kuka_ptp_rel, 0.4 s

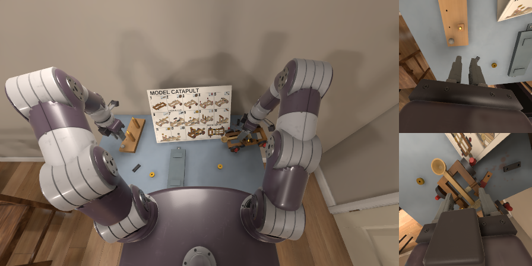R joints 11 48 -2 109 25 29 -100, 457 -220 116, 2 21 -98, 92 -39 -7, 61. L joints 29 18 35 91 1 37 131, 395 371 172, 0 -1 -100, -33 -94 1, 21. Torso joints 747. Base. Head 0 57. Camera 7 1 809, 54 0 -84, 0 -100 0

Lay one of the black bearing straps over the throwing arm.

R: PTP_REL {A1 0.93, A2 15.33, A3 -4.11, A4 -23.86, A5 -2.33, A6 12.28, A7 -3.77}
R: GRIP(60.9)
L: PTP_REL {A1 0.15, A2 -0.58, A3 0.18, A4 0.57, A5 0.08, A6 -0.30, A7 -0.21}
SET_base({forward 0.6, left -0.1, turn_left 0.04})
